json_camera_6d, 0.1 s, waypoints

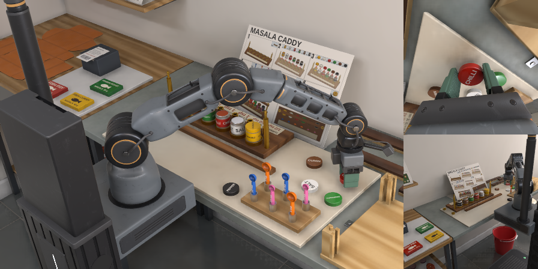R 409 118 1665, 10 83 55, 0 55 -83, 47. Base. Camera 1096, -9 -83 -55
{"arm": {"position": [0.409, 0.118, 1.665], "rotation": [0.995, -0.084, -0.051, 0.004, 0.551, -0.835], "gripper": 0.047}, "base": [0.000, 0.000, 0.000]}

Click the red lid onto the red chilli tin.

{"arm": {"position": [0.397, 0.075, 1.652], "rotation": [0.995, -0.078, -0.056, -0.003, 0.552, -0.834], "gripper": 0.037}, "base": [0.000, 0.000, 0.000]}
